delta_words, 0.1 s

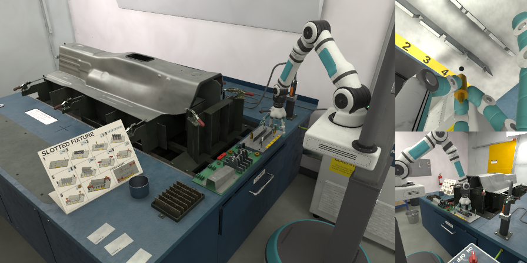R 475 919 1626, 0 100 0, 80 0 60, 9, tips 0 -12 145, 89 -29 145, 7 10 146, -7 11 145, -89 -29 145. Base. Camera 996, 0 50 87, 100 0 0

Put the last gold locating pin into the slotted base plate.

R left 1 down 9 away 1 tipaway 0 open 4t500527478i500500500m485477481r515478481l500500500 B500500500
